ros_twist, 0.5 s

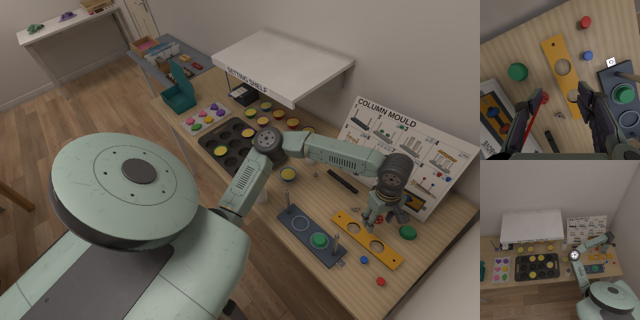R 568 -385 931, -4 -3 -100, -73 69 1, 62. Base. Camera 51 -365 1764, 49 48 -73, 54 -82 -18

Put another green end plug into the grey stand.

twist: {linear: {x: 0.119, y: -0.167, z: -0.038}, angular: {x: 0.08, y: -0.03, z: 0.34}}
gripper: {position: 0.062}
cmd_vel: {linear: {x: 0.000, y: 0.000}, angular: {z: 0.000}}
